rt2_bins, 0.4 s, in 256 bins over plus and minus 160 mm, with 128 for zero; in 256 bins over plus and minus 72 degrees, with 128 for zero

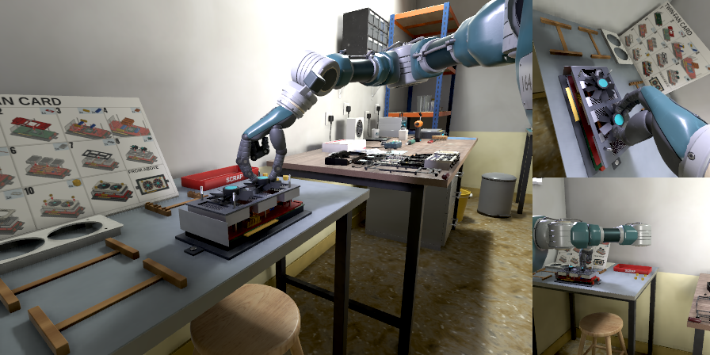R 479 -95 92, 0 1 -100, 87 49 0, 22, tips 15 28 124, 24 65 125, 6 66 125, -10 42 56, -22 42 51. Base. Camera 202 399 213, 47 -86 -22, -88 -47 -3

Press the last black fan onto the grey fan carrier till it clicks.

0 128 127 123 128 128 128 235 128 128 128 128 128 128 128 128 128 128 128 128 128 128 128 128 128 128
